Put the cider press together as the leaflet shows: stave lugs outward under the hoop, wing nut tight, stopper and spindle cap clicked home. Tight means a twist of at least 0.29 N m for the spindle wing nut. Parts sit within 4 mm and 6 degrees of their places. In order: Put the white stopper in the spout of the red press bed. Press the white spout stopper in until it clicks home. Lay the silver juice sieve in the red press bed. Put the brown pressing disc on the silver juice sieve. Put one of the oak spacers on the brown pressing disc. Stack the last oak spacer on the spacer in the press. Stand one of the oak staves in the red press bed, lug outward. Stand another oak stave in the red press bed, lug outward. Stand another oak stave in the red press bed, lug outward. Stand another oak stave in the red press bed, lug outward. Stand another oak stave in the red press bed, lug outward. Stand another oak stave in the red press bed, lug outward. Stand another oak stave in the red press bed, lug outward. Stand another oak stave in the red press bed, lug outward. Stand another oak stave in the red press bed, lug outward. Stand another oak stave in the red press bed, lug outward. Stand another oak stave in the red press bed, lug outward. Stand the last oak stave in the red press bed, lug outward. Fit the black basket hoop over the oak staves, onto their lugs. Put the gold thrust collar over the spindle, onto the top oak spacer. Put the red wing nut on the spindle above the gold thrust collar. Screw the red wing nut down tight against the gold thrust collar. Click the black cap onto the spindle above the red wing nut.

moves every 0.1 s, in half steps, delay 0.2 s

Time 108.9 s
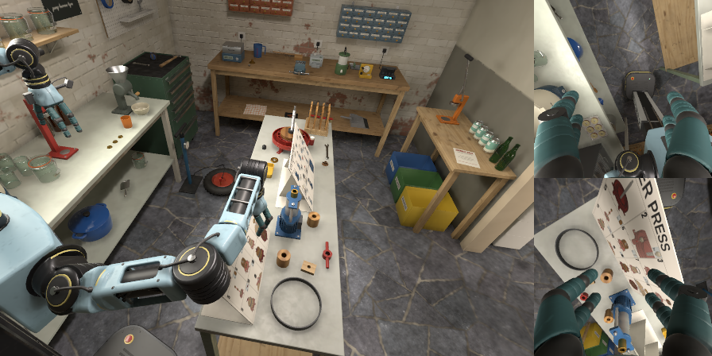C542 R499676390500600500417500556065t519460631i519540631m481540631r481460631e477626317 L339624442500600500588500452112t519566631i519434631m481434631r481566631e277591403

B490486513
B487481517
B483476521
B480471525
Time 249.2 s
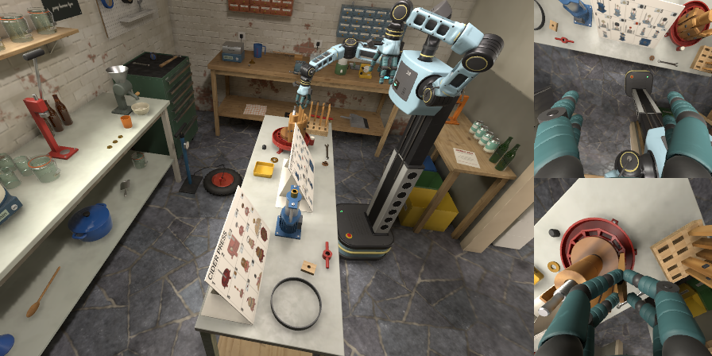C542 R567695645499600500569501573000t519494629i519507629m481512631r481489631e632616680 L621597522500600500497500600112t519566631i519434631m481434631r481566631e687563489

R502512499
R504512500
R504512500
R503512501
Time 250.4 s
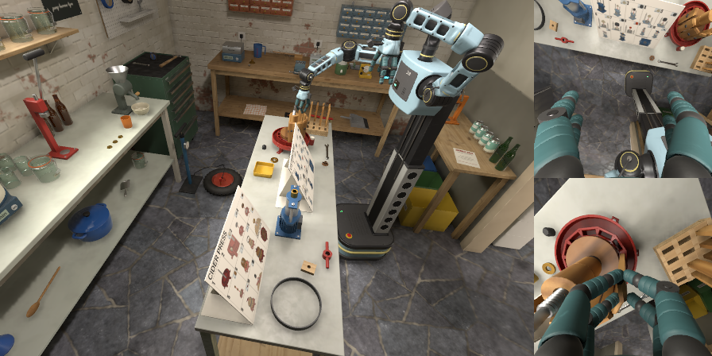C542 R567701644499600500569501573000t519494629i519507629m481512631r481489631e631619679 L621597522500600500497500600112t519566631i519434631m481434631r481566631e687563489

R503512501
R503512501
R503510501
hold
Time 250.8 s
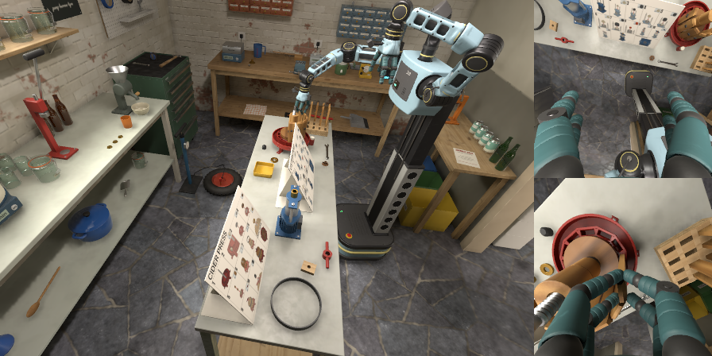C542 R567704644499600500569501573000t519494629i519507629m481512631r481489631e631620678 L621597522500600500497500600112t519566631i519434631m481434631r481566631e687563489

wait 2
Rt499502499i500494497m500489496r500512495
Rt499496500i500501499m500496498r500504497
Rt499490501i500509501m500504500r500496499
Rt500488502i500511502m500506501r500493500
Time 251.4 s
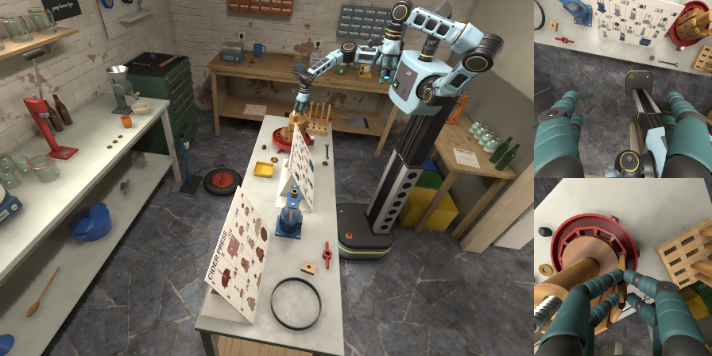C542 R567705644499600500569501573000t519494629i519507629m481512631r481489631e630621678 L621597522500600500497500600112t519566631i519434631m481434631r481566631e687563489

Rt500489502i500510502m500507501r500493501
Rt500494501m500504500
Rt500498500m500502500r500498500
Rt500501500i500501500
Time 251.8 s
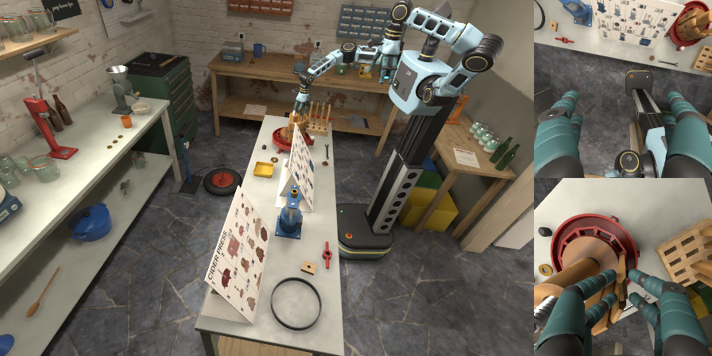C542 R567705644499600500569501573020t519482631i519517631m481518631r481482631e630621678 L621597522500600500497500600112t519566631i519434631m481434631r481566631e687563489

R502486499t500501500
R502464499
R510450506502506499500
R525450519502514499500
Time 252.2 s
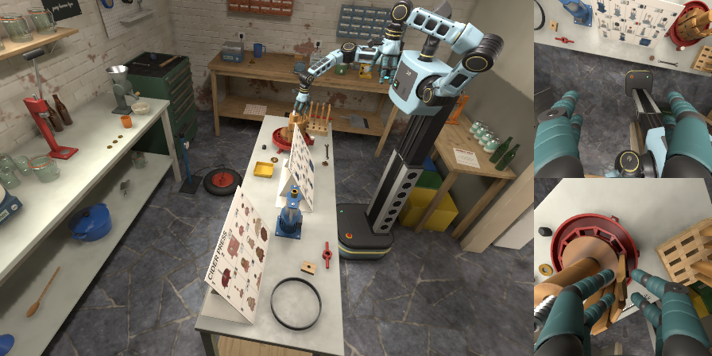C542 R567705644499600500569501573021t519481631i519519631m481519631r481481631e630621678 L621597522500600500497500600112t519566631i519434631m481434631r481566631e687563489

R552464541500526500500
R581478569500538500500e557470583
R606488593499548498500e581474601
R621494605499554498500
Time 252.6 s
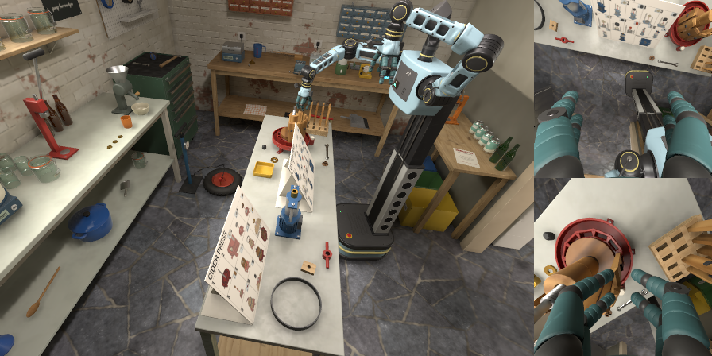C542 R570697647499600501574500567021t519481631i519519631m481519631r481481631e634616684 L621597522500600500497500600112t519566631i519434631m481434631r481566631e687563489

R630498610499556498500
R632500609499556498500
R631504607500556496500
R629508608500558496500
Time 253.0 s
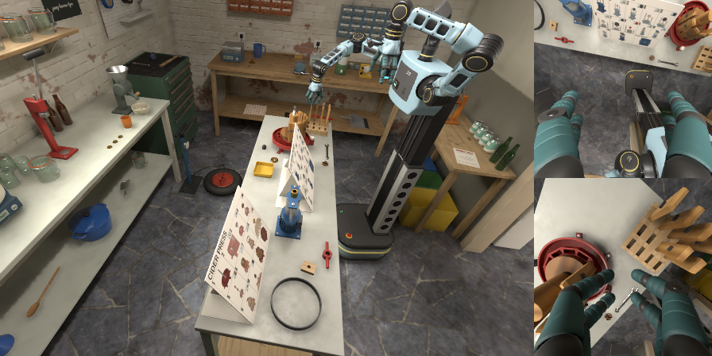C542 R592695667498600500593502538021t519481631i519519631m481519631r481481631e658613707 L621597522500600500497500600112t519566631i519434631m481434631r481566631e687563489

R624520602500558496500
R613534594501558497500
R589548572501552497500
R555556544501542497500
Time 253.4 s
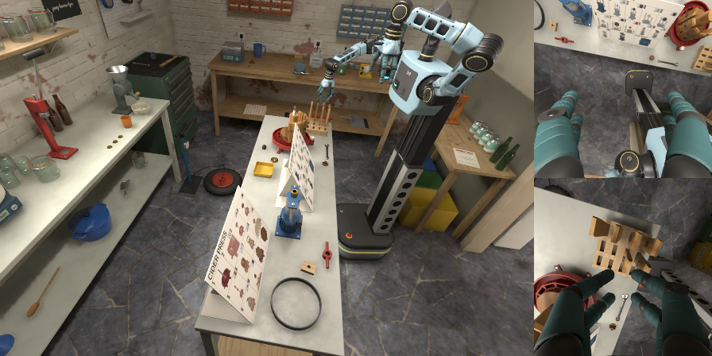C542 R612696684499600500600501508021t519481631i519519631m481519631r481481631e679618715 L621597522500600500497500600112t519566631i519434631m481434631r481566631e687563489

R528548520501526497500
R510528506
hold
hold
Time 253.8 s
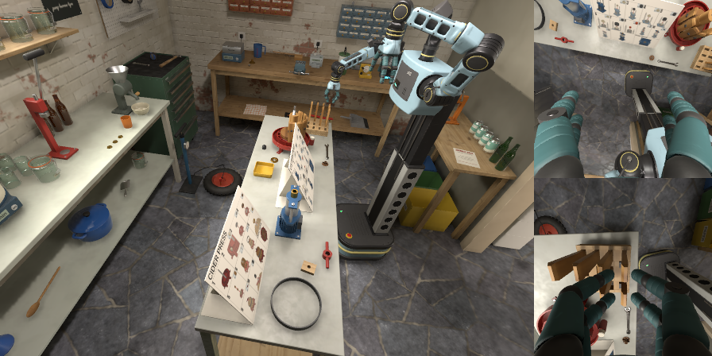C542 R624706694500600500598500480021t519481631i519519631m481519631r481481631e691622716 L621597522500600500497500600112t519566631i519434631m481434631r481566631e687563489

hold
hold
hold
hold
